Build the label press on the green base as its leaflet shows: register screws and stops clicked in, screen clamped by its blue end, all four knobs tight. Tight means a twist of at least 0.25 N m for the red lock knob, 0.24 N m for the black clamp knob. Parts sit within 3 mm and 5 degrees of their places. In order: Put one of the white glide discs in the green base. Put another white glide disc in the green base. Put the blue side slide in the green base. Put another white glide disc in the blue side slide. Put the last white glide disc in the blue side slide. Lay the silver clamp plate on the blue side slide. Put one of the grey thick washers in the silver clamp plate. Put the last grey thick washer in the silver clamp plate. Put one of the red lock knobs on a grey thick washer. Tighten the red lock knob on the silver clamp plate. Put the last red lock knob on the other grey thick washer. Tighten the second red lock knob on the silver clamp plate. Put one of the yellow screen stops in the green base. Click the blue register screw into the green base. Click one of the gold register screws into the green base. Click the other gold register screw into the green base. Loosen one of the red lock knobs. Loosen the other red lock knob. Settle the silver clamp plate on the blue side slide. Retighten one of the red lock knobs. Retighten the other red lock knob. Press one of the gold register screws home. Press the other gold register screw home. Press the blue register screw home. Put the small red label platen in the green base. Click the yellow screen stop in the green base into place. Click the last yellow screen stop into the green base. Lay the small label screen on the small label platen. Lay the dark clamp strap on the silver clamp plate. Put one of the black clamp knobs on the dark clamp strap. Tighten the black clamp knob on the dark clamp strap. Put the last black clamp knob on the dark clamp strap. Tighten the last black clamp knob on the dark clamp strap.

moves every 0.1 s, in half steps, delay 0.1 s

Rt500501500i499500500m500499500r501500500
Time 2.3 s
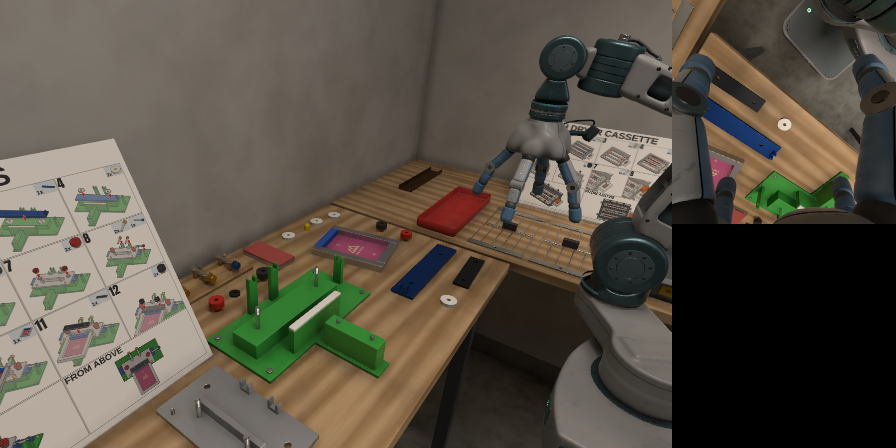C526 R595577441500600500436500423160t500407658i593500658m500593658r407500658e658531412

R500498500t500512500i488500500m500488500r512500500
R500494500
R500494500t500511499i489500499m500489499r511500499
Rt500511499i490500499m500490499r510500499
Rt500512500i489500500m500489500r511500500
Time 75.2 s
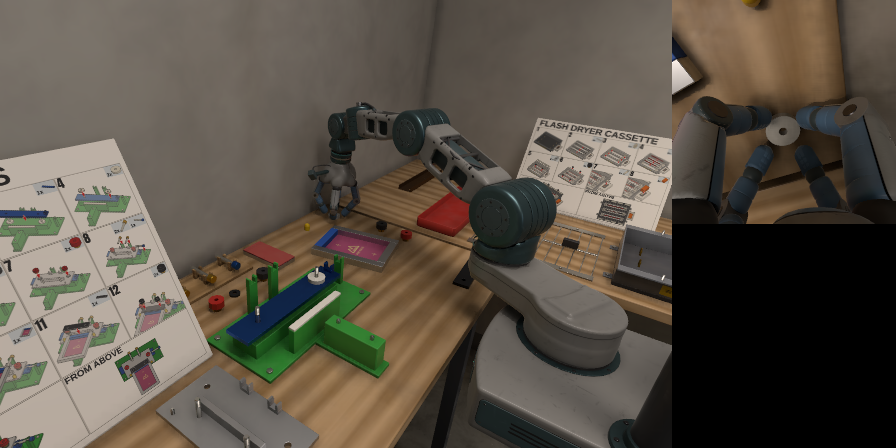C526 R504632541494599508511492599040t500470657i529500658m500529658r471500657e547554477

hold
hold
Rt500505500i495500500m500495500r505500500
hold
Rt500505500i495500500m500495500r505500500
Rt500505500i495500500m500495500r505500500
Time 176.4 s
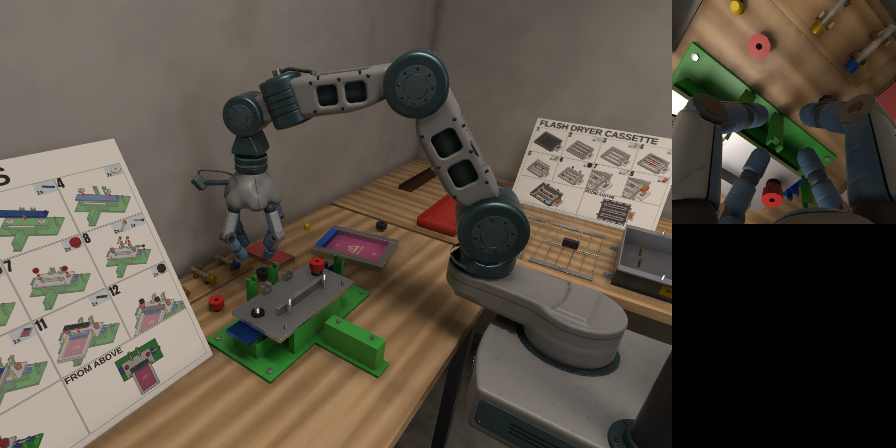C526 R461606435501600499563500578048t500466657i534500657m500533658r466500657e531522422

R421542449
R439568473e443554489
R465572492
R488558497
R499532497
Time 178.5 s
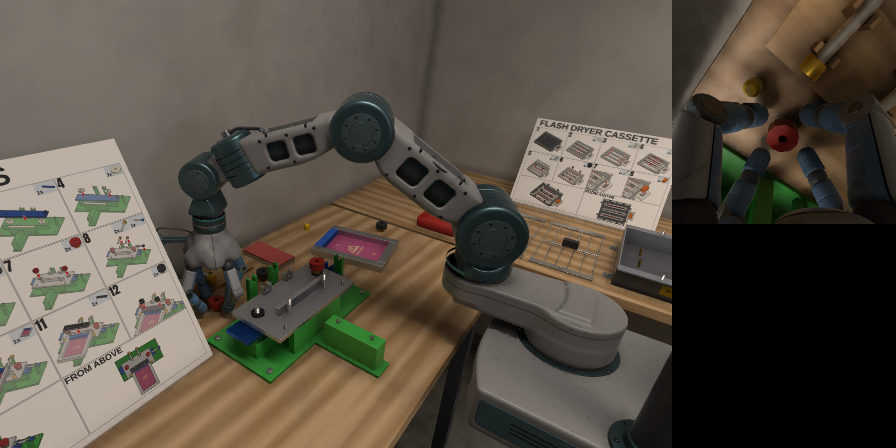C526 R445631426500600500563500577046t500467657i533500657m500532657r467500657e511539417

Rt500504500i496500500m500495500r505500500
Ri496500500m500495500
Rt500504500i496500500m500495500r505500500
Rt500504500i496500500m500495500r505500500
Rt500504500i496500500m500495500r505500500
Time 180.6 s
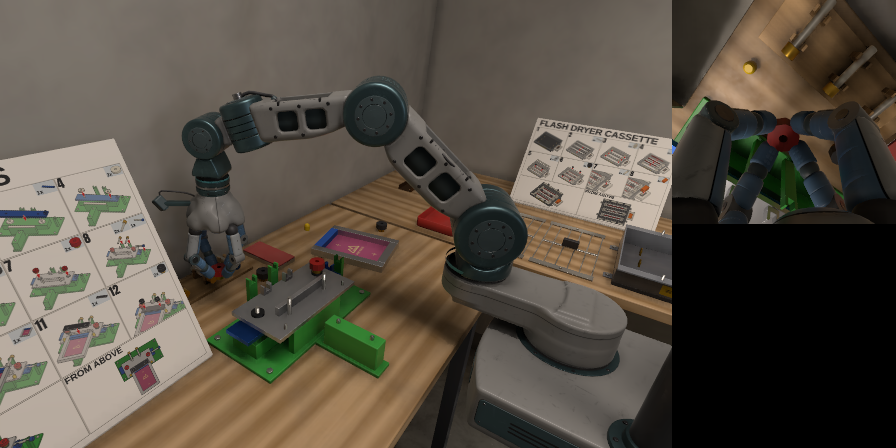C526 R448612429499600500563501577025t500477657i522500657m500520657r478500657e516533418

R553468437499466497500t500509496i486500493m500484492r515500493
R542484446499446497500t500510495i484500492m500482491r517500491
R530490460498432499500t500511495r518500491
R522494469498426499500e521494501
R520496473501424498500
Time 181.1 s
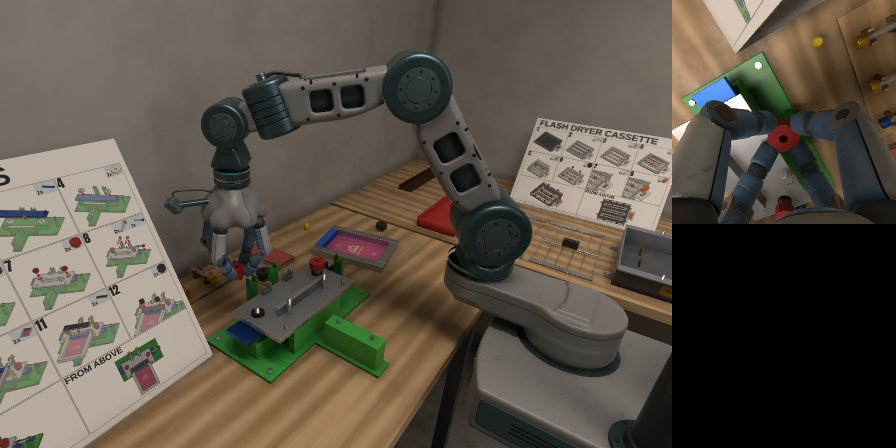C526 R459605415499600500524500597024t500477656i522500657m500520657r479500657e529522413

R520496473500426500500
R521494468498426499500
R526494464498428499500
R530494460500436500500
R532494458500462500500
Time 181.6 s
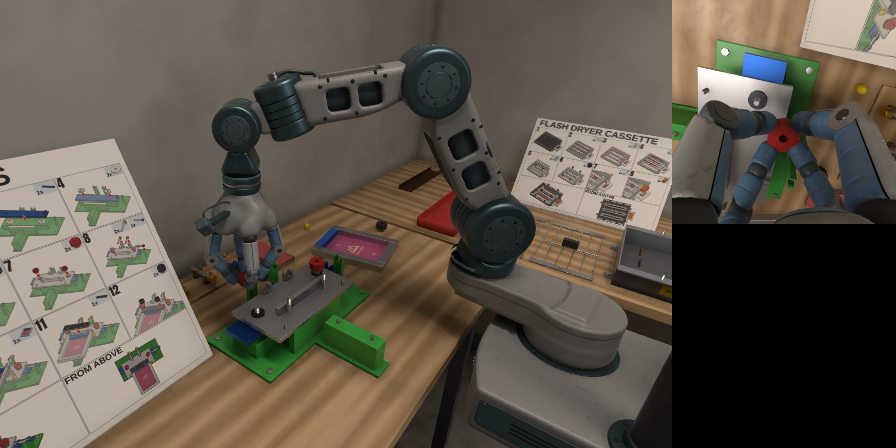C526 R465604407500600500458500591024t500477656i522500657m500520657r479500657e534520412

R525494461
R515496476499498497500t500509496i486500493m499484492r515500493
Rt500507498i489500495m499487494r512500495
R500500500m499487494
Rt500507497m499487494
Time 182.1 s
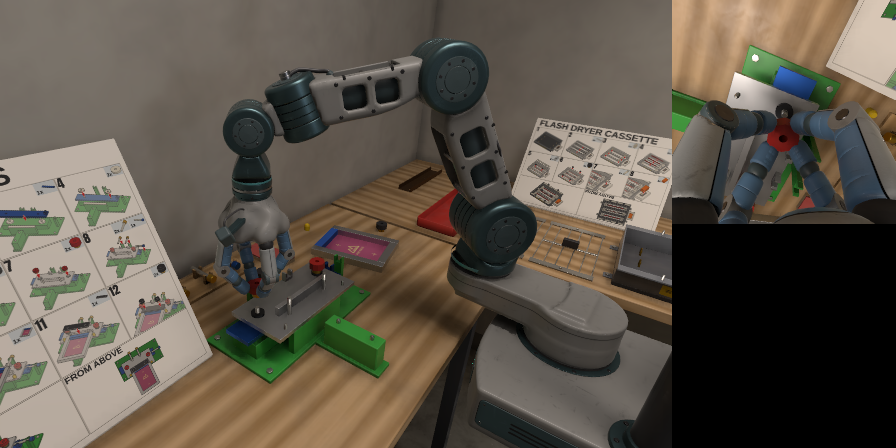C526 R470603401500600500448500585025t500477657i522500657m500520657r478500657e539518410

Rm499487494
hold
R500506500
R500516500
R498522499
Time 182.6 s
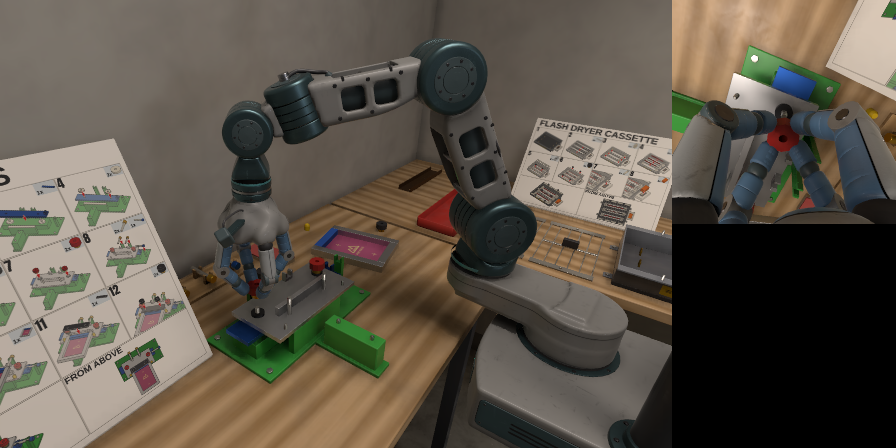C526 R470604400501600500448500585025t500477657i522500657m500520657r478500657e538518410

R500520500
R500516500
R500512500
R500508500
hold
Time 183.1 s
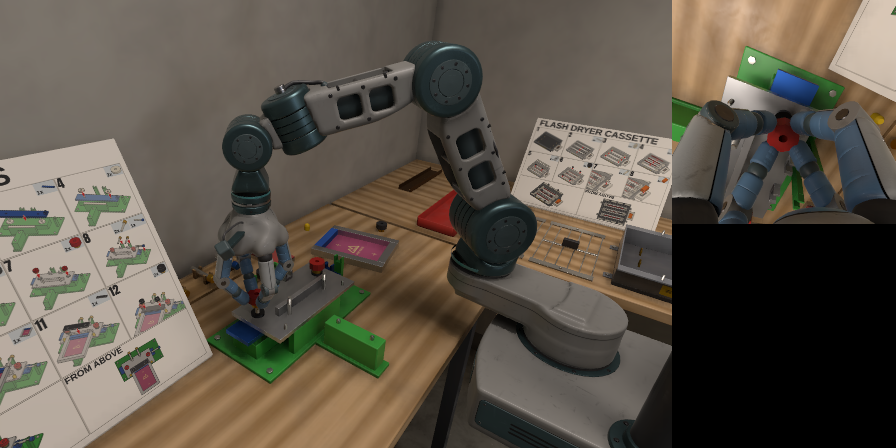C526 R470608400501600500448501585025t500477657i522500657m500520657r478500657e536519410

hold
Ri489499495m499487494r513499494
Ri489499495m499487494r513499494
R500502500i489499495m499487494r513499494
R500506500i489499495m499487494r513499494
R500508500i489499495m499487494r513499494
R500508500i489499495m499487494r513499494
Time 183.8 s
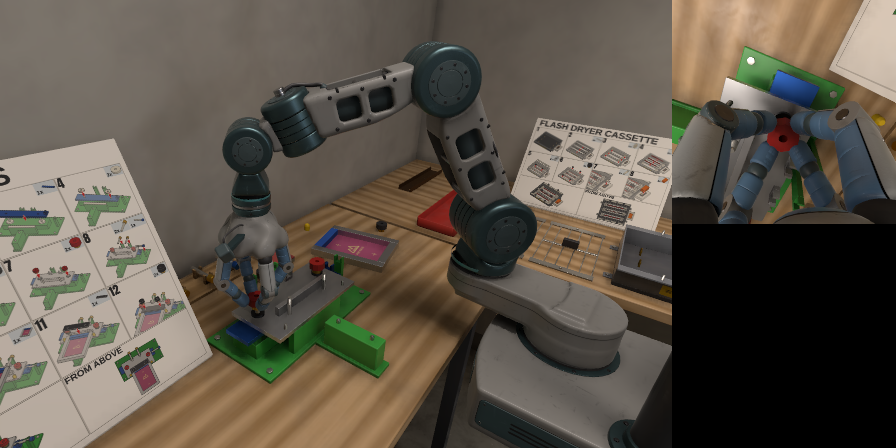C526 R470609400501600500448500585025t500477657i522500657m500520657r478500657e536519410

R500510500i489499495m499487494r513499494
R500510500i489499495m498487494r513499494
R500500500t500508497i488499495m498486494r514499494
Rt500509496i486499493m498484492r516499492
Ri486499493m498484492r516499492
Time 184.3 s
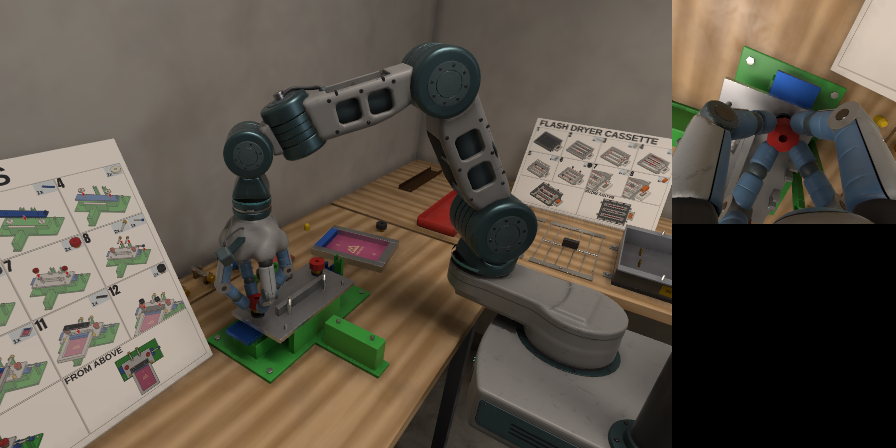C526 R470610400501600500448500585025t500477657i522500657m500520657r478500657e536519410

Ri486499493m498484492r516499492
Ri486499493m498485492r516499492
Ri486499494m498485493r516499493
Ri487499494m498486493r515499493
R500500500500530500500t500508497i488499494m498486493r515499493
R500500500500576500500i487499494m498485493r515499493
R500500500500608500500t500509496i486499493m498484492r516499492
R498500499502616501500t500511495i484499492m498482491r518499491
R498500499502618501500t500512495i482499491m498480490r520499490
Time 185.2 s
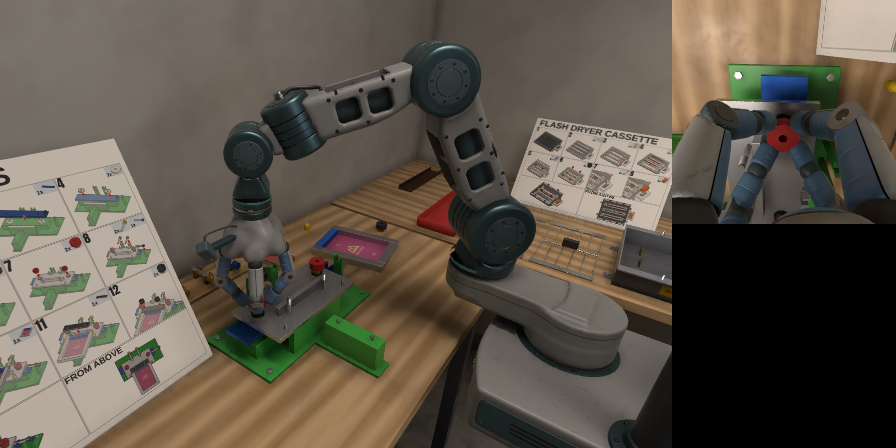C526 R470610401501600500492500600024t500477657i522500657m500520657r478500657e536518409

R498500499500618500500t500513494i481499490m498479489r521499489
R497500501500616500500i481499490m498479489r521499489
R497500501502616501500i481499490m498479489r521499489
R497500501502588501500i481499491m498479489r521499489e501498498
R497500501499542502500i481499491m498479489r521499489
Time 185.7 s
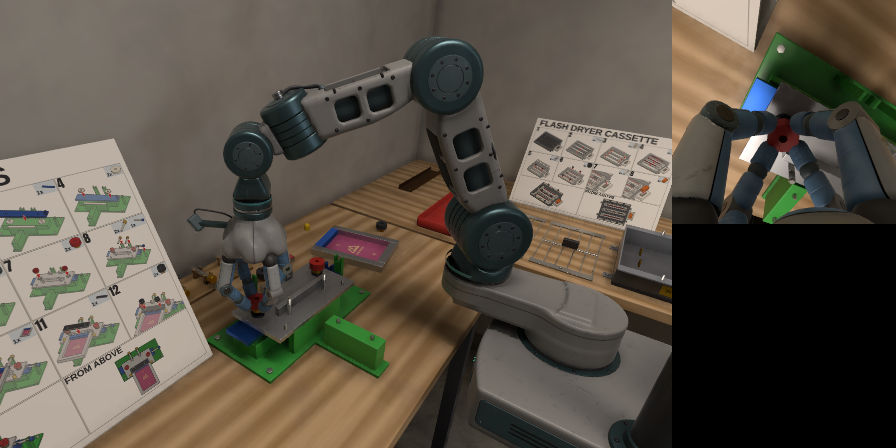C526 R470611400501600500584500554024t500477656i521500656m500520657r479500657e536517406

R497500501499510502500i481499490m498479489r521499489
Ri481499490m498479489r521499489
R500500500500500500500i481499490m498479489r521499489
Ri481499490m498479489r521499489
Ri481499490m498479489r521499489
Ri481499490m498479489r521499489
Ri481499490m498479489r521499489
Rt500507497i489499495m499488494r512499494
Rt500501500i499500500m500499500r501500500
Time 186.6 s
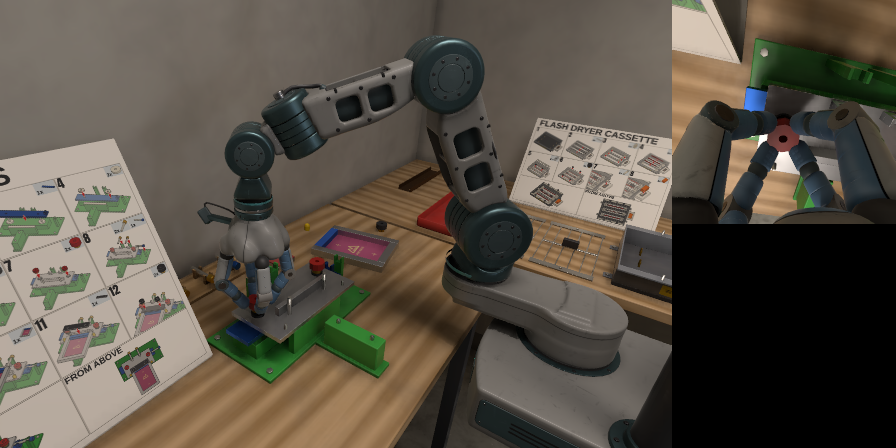C526 R470610400500600499593500537026t500476657i523500657m500521658r477500658e536517407

Rt500498500i502500500m500502500r498500500
Rt500496500i504500500m500504500r496500500
Rt500494500i506500500m500508500r493500500
Ri506500500m500508499
R500500500m500505500
hold
R500500500500478500500
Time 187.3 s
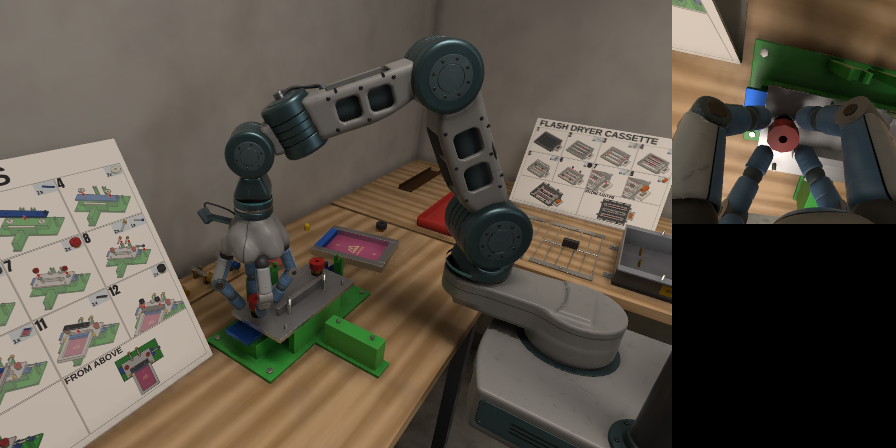C526 R470611400500600499593500537041t500470657i529500657m500530657r470500658e536517407

R500500500500434500500
R499500502500400500500
R499500502500388500500
R500500500500386500500
R500500500500388500500
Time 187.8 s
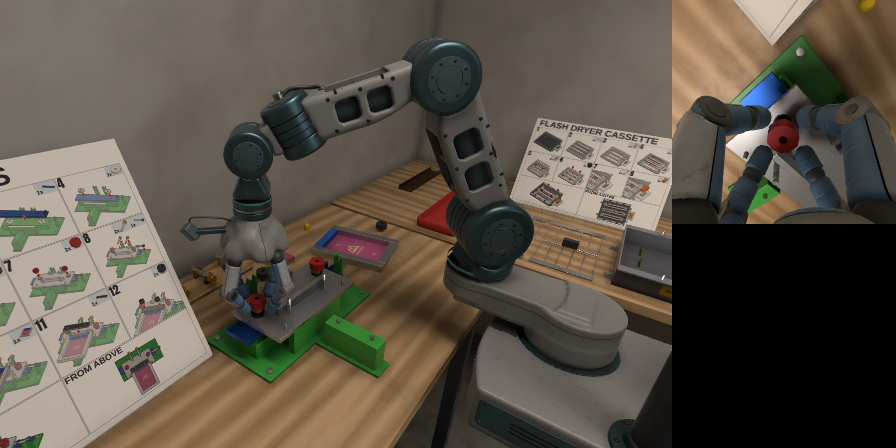C526 R470611400500600500544500590041t500470657i530500657m500530658r470500658e536518408

R500500500500388500500
R500500500500386500500
R500498500497386501500
R500500500498388499500
R502500501500388500500
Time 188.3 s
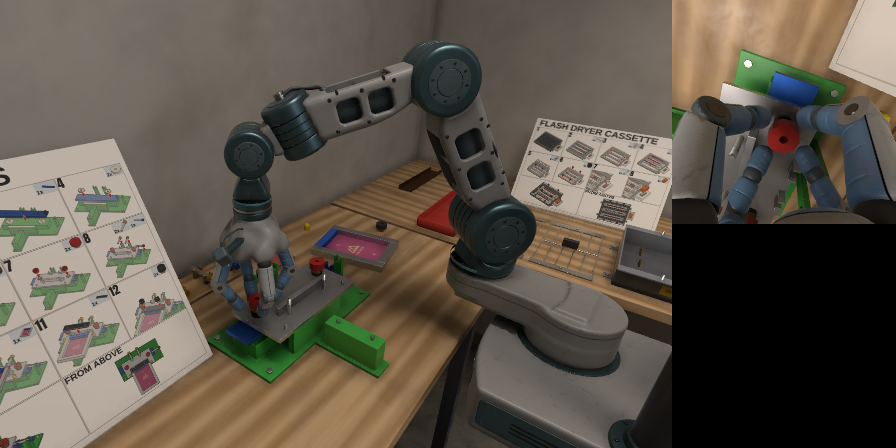C526 R470611400500600500444500583041t500470657i530500657m500530658r470500658e536518409

R500500500500386500500
R500500500500386500500
R500500500500388500500
R500500500500388500500e503510509
R500500500500388500500
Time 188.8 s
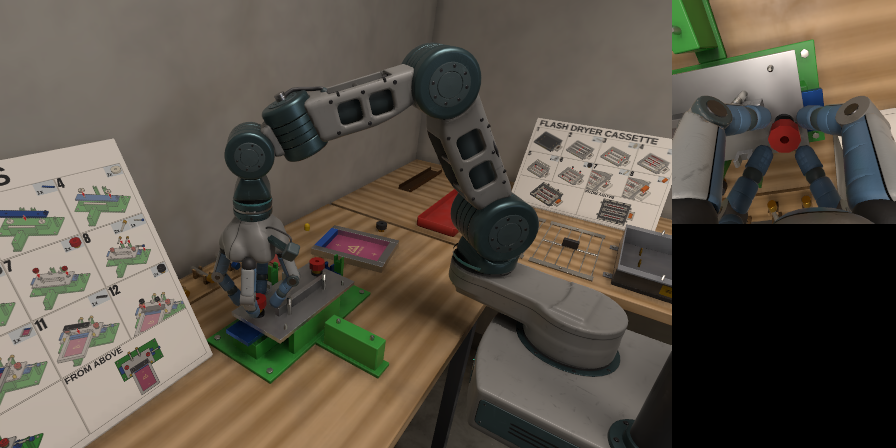C526 R470611400500600500400500493041t500470657i530500657m500530658r470500658e536519410

R502500501500388500500
R498500499498386499500
R500500500500386500500
R500500500500388500500
R501498498500388500500
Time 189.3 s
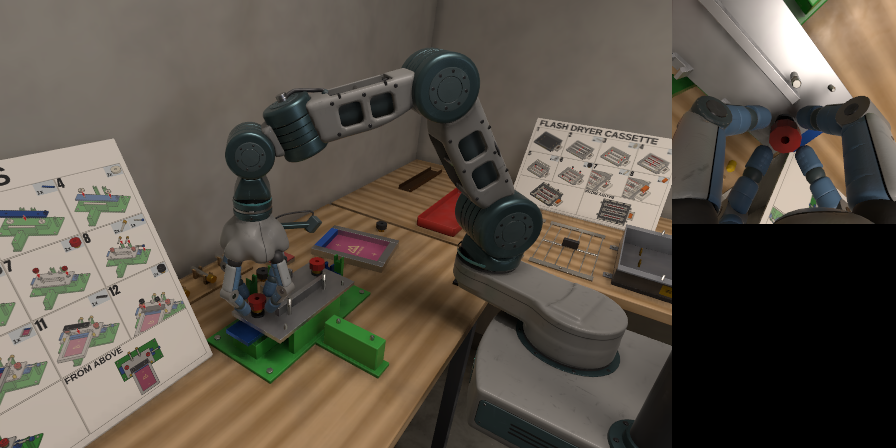C526 R470611400500600500457500410041t500470657i530500657m500530658r470500658e537521412

R500500500500386500500
R499500502500386500500
R500500500500388500500
R500500500500410500500t500504501i496500501m500495500r505500500
R502500501500452500500
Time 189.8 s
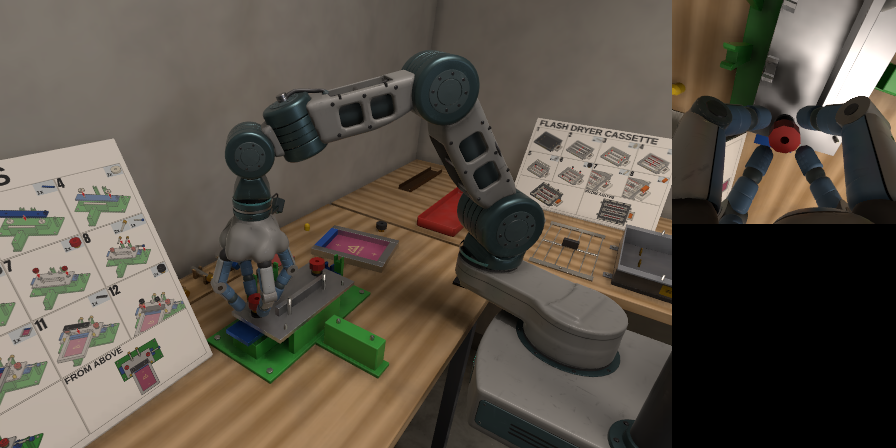C526 R470611400500600500555500416041t500470657i530500657m500530658r470500658e537522413

Rt500505500i496500500m500495500r505500500
Rt500506500i494500500m500495500r505500500
Rt500506500i494500500m500495500r506500500
R500500500t500503500i495500500m500499500r500500499
Rt500504498i495500498m500494497r506500497
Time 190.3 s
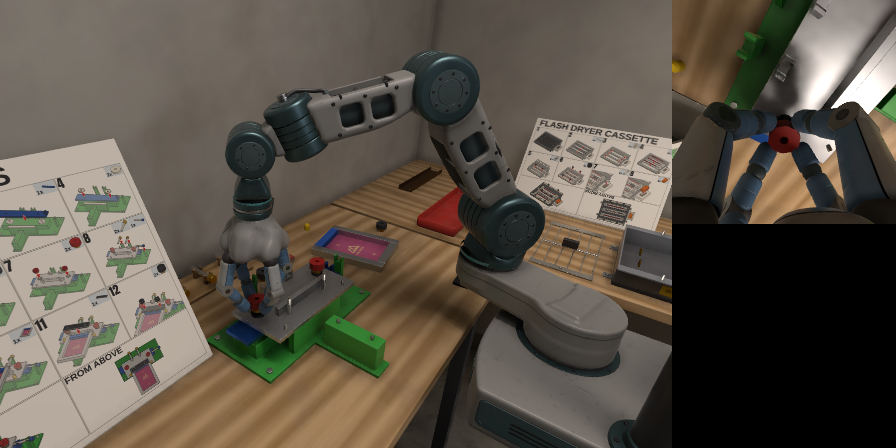C526 R470610400500600500565500424029t500477658i524500658m500525658r476500659e537522413

Rt500509495i488500493m500486493r514500493
Rt500511495i485500492m500482492r518500492
Rm500484493
R500500500500520500500r516500493
R500500500500564500500
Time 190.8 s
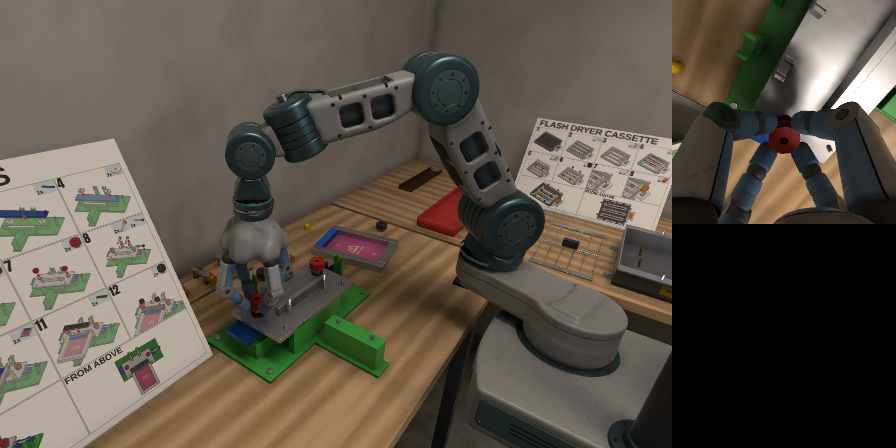C526 R470611400500600500564500423027t500478657i522500657m500524658r477500657e537522413

R500500500500600500500
R500500500502614501500t500511495i484500492m500482491r518500492e500502500
R500500500502614501500t500512494i482500491m500480490r520500491
R500500500500614500500t500514493i480500489m500478488r522500489
R498500499500614500500
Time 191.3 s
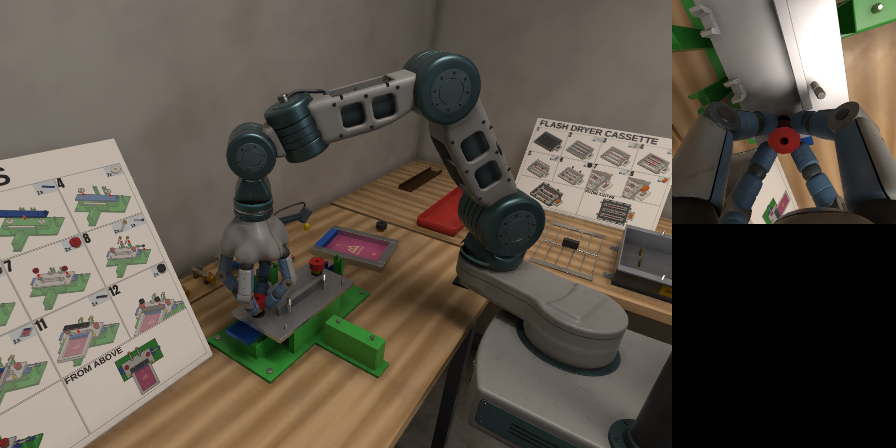C526 R470611400500600500477500403026t500478657i522500657m500523657r477500657e537522412

R498498499500614500500m500478489
R499498502500614500500
R499500502500614500500
R499500502500614500500
R499498502500616500500
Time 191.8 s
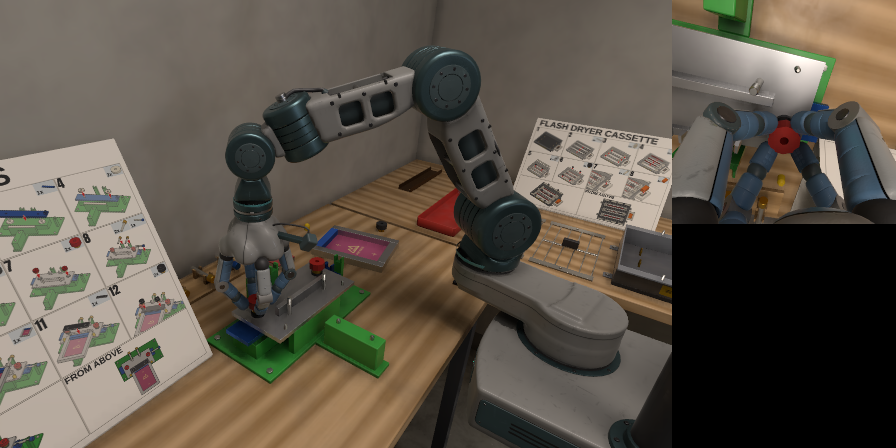C526 R470611400500600500404500472026t500478657i522500657m500523657r477500657e537520411

R499498502500616500500
R499500502500614500500
R499500502500614500500
R499498502500614500500
R499498502500614500500
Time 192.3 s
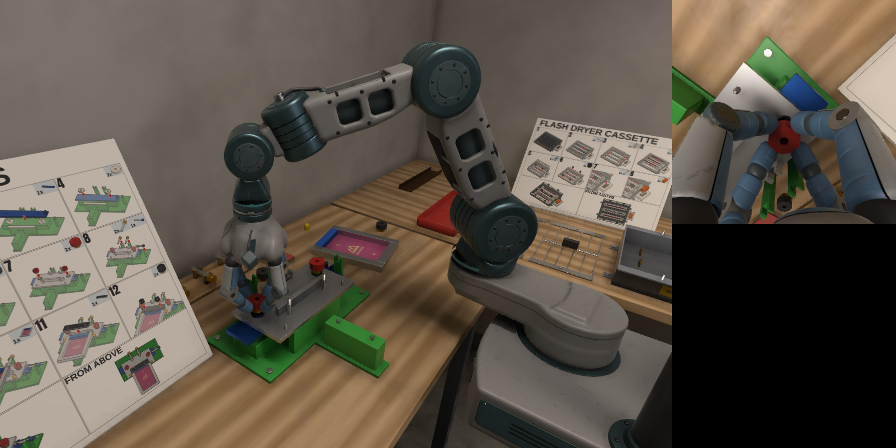C526 R470611400500600500429500570026t500478657i522500657m500523657r477500657e536519410

R501500503500614500500e500500500
R501500503500614500500
R501498503500614500500
R501500503502616501500
R501500503502614501500
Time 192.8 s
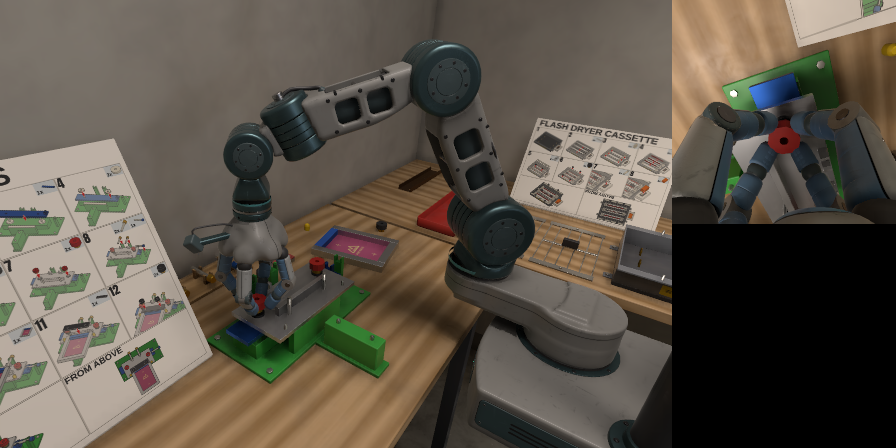C526 R470611400500600500526500597026t500478657i522500657m500523657r477500657e536518409

R502500501500614500500
R502500501500614500500
R502498501500594500500
R502498501500550500500
hold
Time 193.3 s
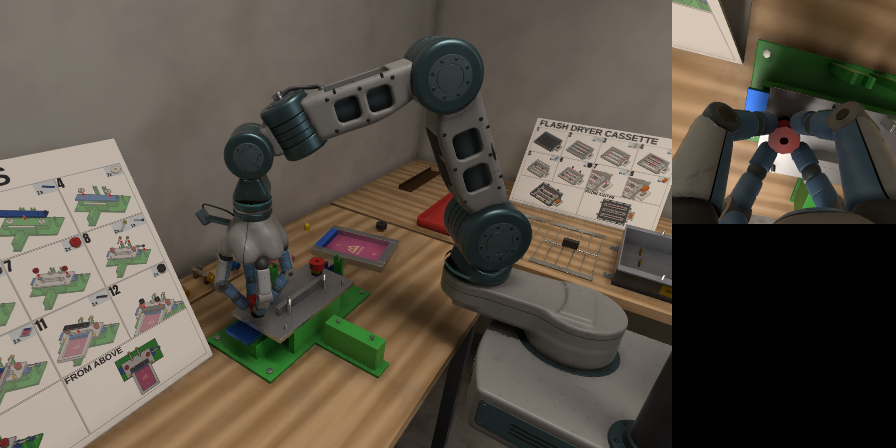C526 R470611400500600499593500536026t500478657i522500657m500523657r477500657e536517406

hold
Rt500511495i484501493m499482492r517501492
Rt500504498i494500497m500493497r507500497
Rt500499500i501500500m500501500r499500500
Rt500497500i503500500m500503500r497500500
Rt500496500i504500500m500505500r496500500
Rt500494500i506500500m500506500r494500500
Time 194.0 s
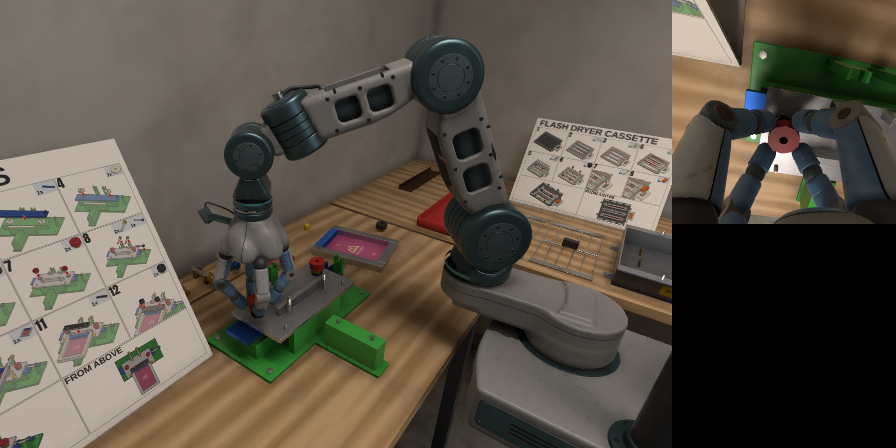C526 R470611400500600499594500534032t500475657i525500657m500526658r474500658e536517406

Rm500504500r496500500
Ri503500500
R500500500500494500500
R500500500500458500500e499504509
R500500500500414500500
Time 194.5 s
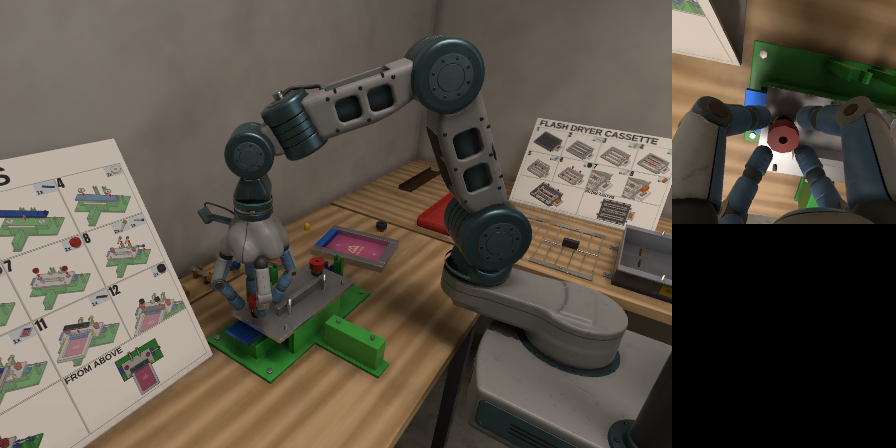C526 R470611400500600500592500539041t500470658i530500657m500530658r470500658e536517406

R500500500500392500500
R500500500500388500500
R500500500500386500500
R500500500500386500500
R500500500500386500500
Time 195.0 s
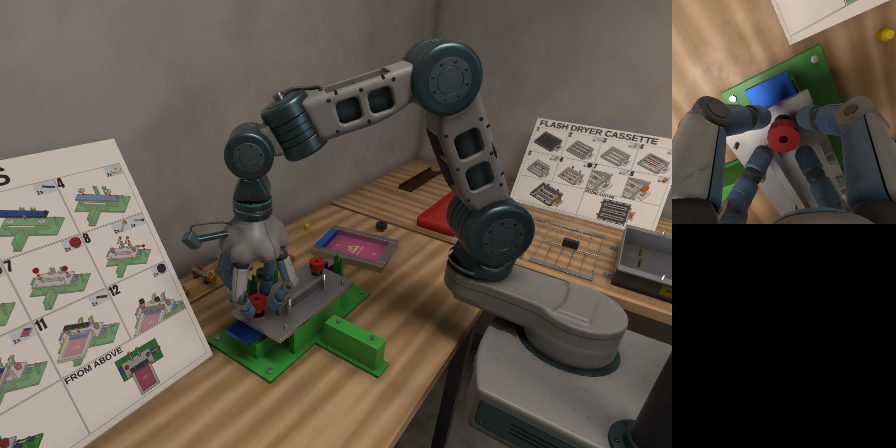C526 R470611400500600500517500599042t500470658i530500657m500530658r471500657e536518408

R501500503500386500500
R499500502498386499500
R500500500498386499500
R501500498500386500500
R500500500500388500500
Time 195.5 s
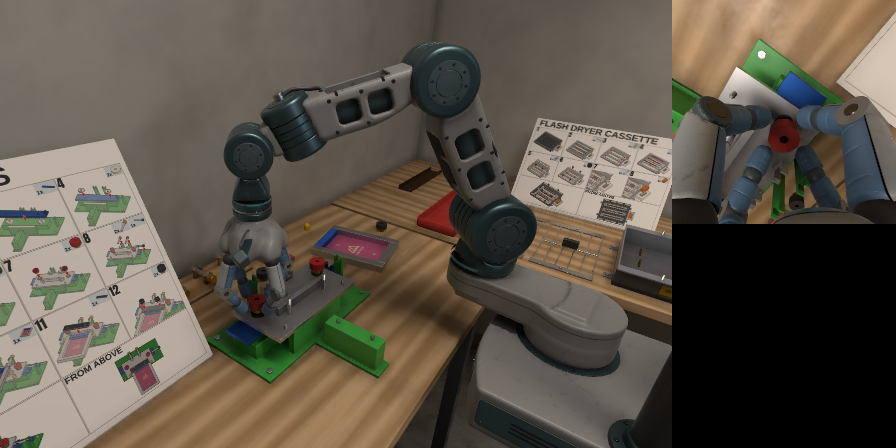C526 R470611400501600500423500563042t500470658i530500657m500530658r470500658e536519409

R500500500500388500500e502510511
R500500500500386500500
R502500501500386500500
R500500500498386499500
R500500500498388499500
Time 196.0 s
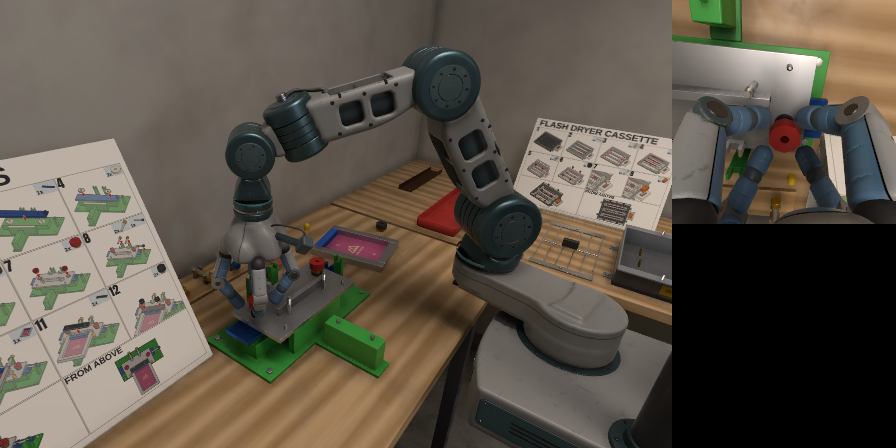C526 R470611400500600500407500464041t500470657i530500657m500530658r470500658e537521411

R502500501500388500500
R500500500500386500500
R498500499500386500500
R500500500500386500500
R502500501499386502500
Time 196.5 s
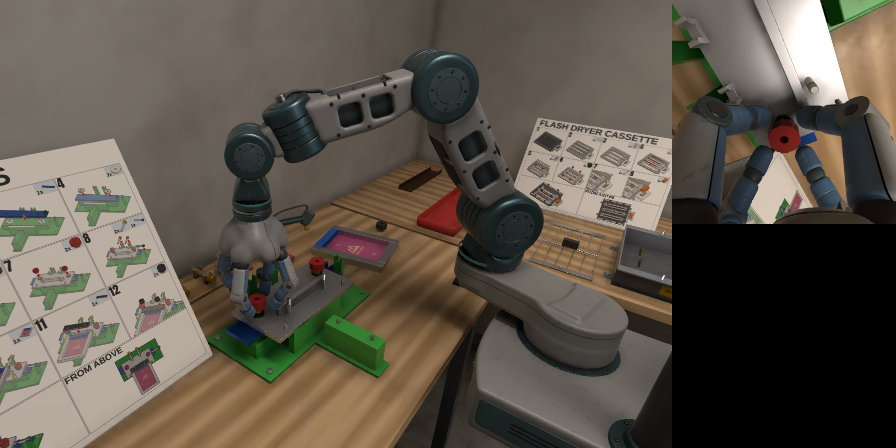C526 R470611400500600500485500401041t500470657i529500657m500530658r470500658e536522412

R500500500499388502500
R500500500500392500500t500505500i497500501m500495500r505500500
R500500500500428500500
Rt500505500i495500500m500495500r505500500
R500500500500496500500t500505500i494500500m500495500r505500500
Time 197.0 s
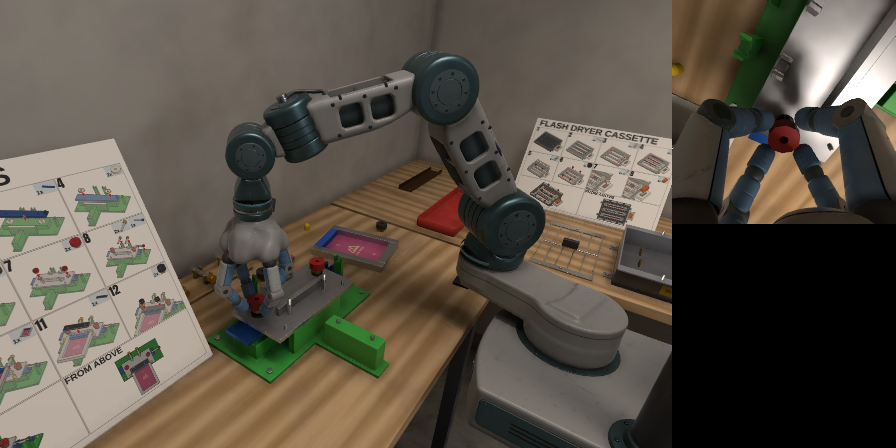C526 R470611400500600500564500423033t500474657i527500658m500526658r474500658e537522413

Rt500505500i494500500m500495500r505500500
Rt500505500i495500500m500495500r505500500
Rt500503498i496500498m500496498r504500498
Rt500507496i488500494m500488494r512500494
Rt500512494i481500490m500481490r519500490
Rt500514493i479500489m500479489r521500489
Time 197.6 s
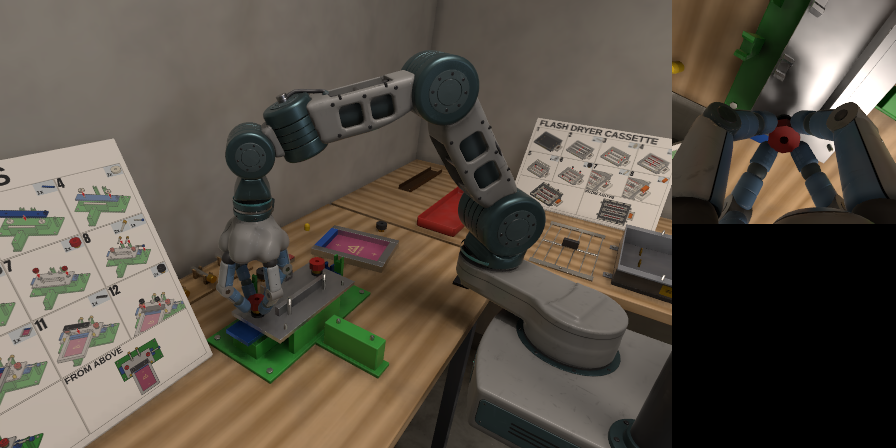C526 R470611400500600500564500423026t500478657i522500658m500522658r478500658e537522413

R500500500502506501500
R500498500502542501500
R500498500500586500500
R500498500500610500500
R500498500500614500500e500502500
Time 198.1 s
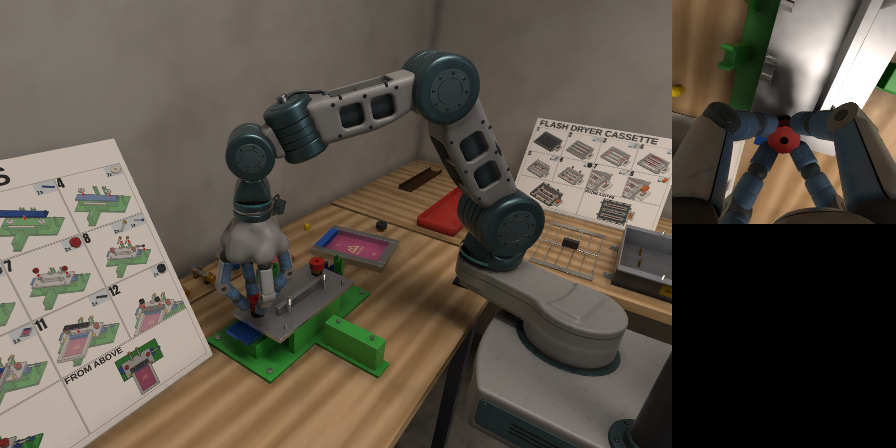C526 R470611400500600500537500407024t500479657i521500657m500522657r478500657e537522412

R500498500500614500500
R500498500500614500500
R500500500500614500500
R500500500500614500500
R500498500500614500500
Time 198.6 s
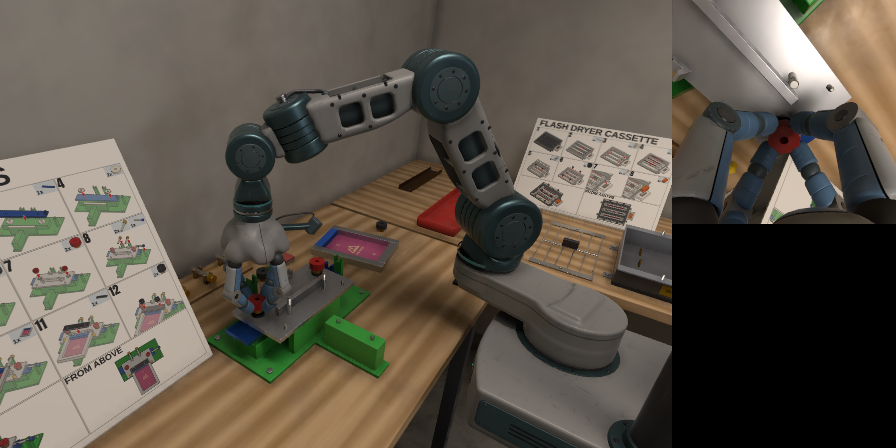C526 R470611400500600500438500422024t500479657i521500657m500522657r478500657e537521412

R500498500501614498500
R500500500500614500500
R500500500500614500500
R500498500500614500500e499500502
R500498500500614500500
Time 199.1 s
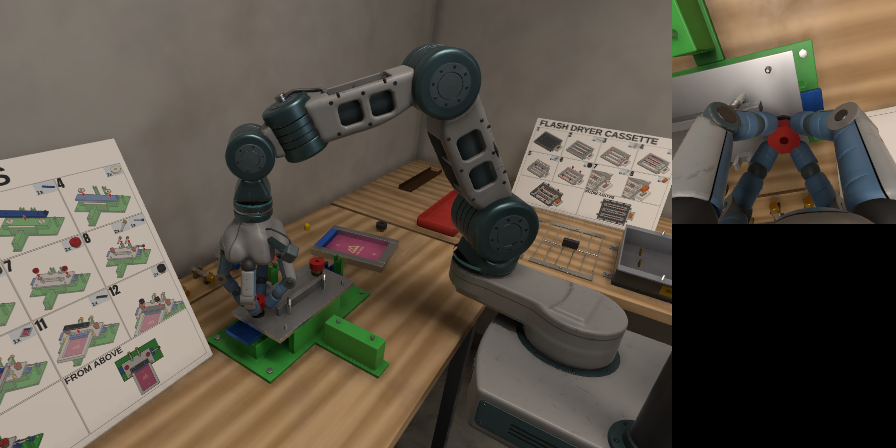C526 R470611400500600500401500516024t500479657i521500657m500522657r478500657e536520410

R500500500500614500500
R500500500500616500500
R500498500500614500500
R500498500500614500500
R500500500500614500500
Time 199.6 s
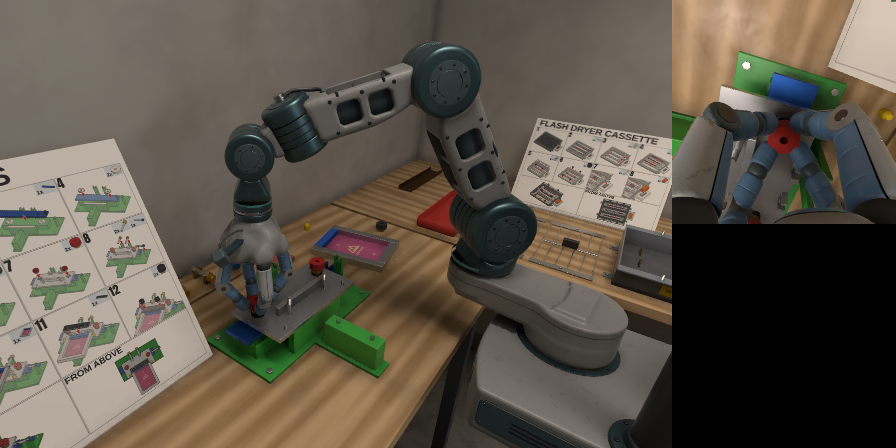C526 R470611400500600500465500594024t500479657i521500657m500522657r478500657e536519409

R500500500500614500500
R500498500500614500500
R500498500500614500500
R500500500500614500500
R500500500500608500500e500498496
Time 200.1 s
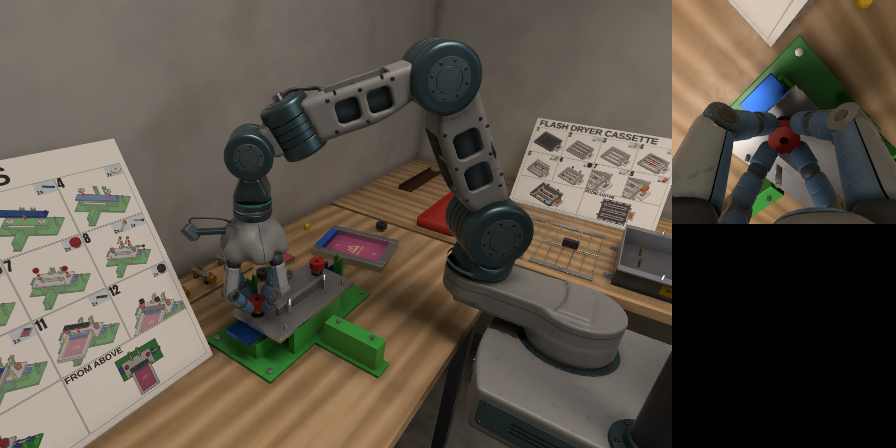C526 R470611400500600500565500576024t500479657i521500657m500522657r478500657e536517407

R500498500500572500500
R500498500500528500500
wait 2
Rt500507497i489500495m500488495r512500495
Rt500501500i499500500m500499500r501500500
Rt500498500i502500500m500502500r498500500
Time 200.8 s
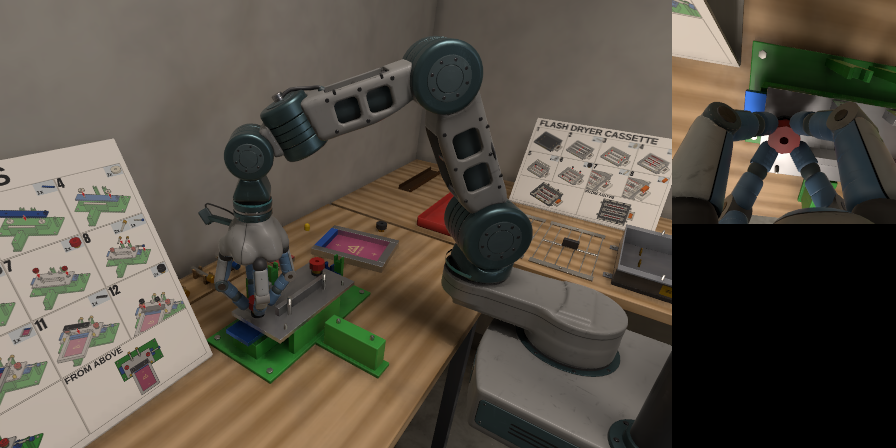C526 R470611400500600500594500533025t500478657i522500657m500522658r478500658e536517406

Rt500496500i504500500m500504500r496500500
Rt500493499i507500499m500506499r493500499
Rt500494500i506500500m500506500
Rm500504500r496500500
hold
R502500501500480500500
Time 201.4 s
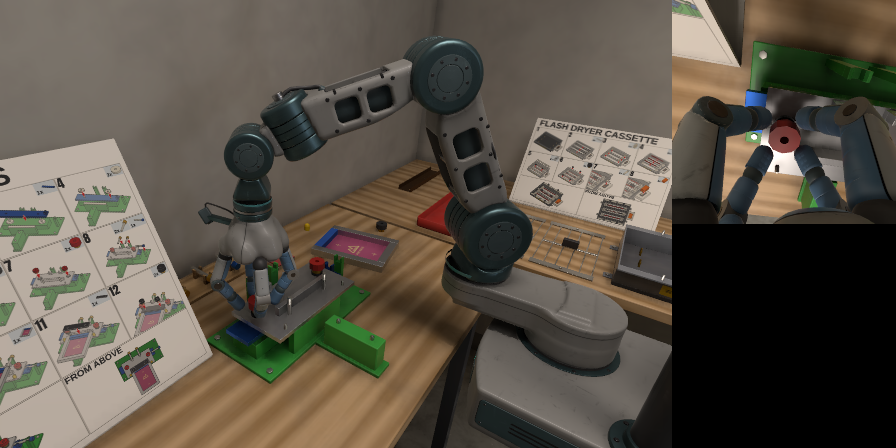C526 R470611400500600499594500533040t500471657i529500657m500529657r470500657e536517406

R502498501500436500500
R500498500500400500500
R501498498500388500500
R500500500500386500500
R500500500500386500500
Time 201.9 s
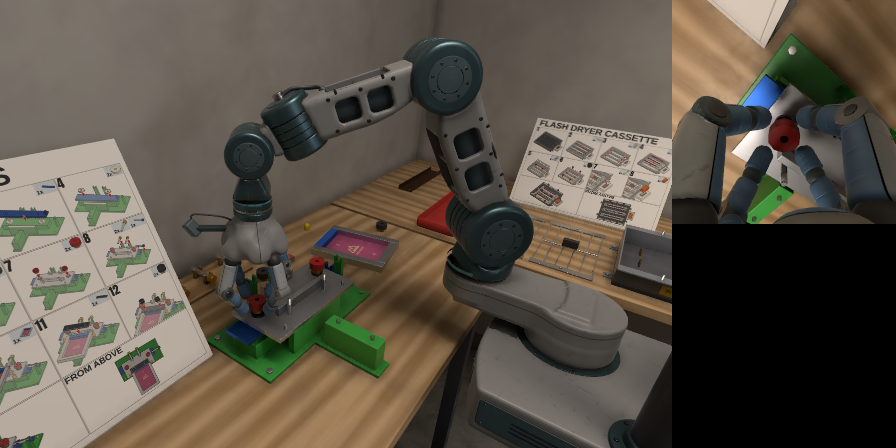C526 R470611400500600500557500582041t500470657i530500657m500530657r470500657e536517407

R500500500500386500500
R500500500500386500500
R499500502500386500500
R500500500498386499500
R502500501498386499500e501508513
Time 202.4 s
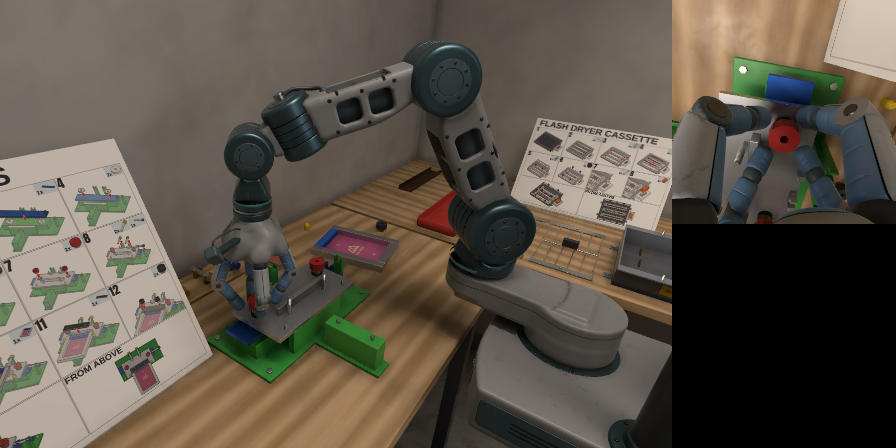C526 R470611400500600500456500590041t500470657i530500657m500530657r470500657e536519409

R500500500500386500500
R500500500500386500500
R498500499500386500500
R500500500500388500500
R502500501500388500500
